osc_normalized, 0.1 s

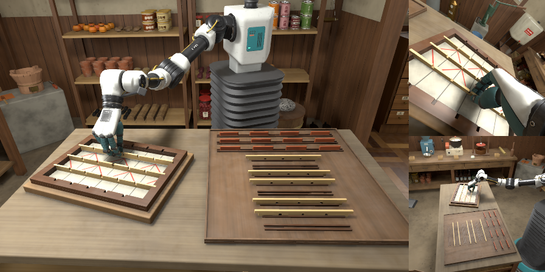R 524 -671 48, 0 9 -100, 86 -51 -5, 1, tips 15 39 125, 20 55 125, 4 54 123, -9 38 59, -21 38 55. Base. Camera 1333 -604 531, -84 23 -50, 28 96 -3

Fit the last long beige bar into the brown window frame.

[-0.001, -0.001, -0.008, 0.000, 0.000, 0.000, 1.00, 0.000, 0.000, 0.000, 0.000, 0.000, 0.000, 0.000, 0.000, 0.000, 0.000, 0.000, 0.000, 0.000, 0.000, 0.000, 0.000, 0.000, 0.000]
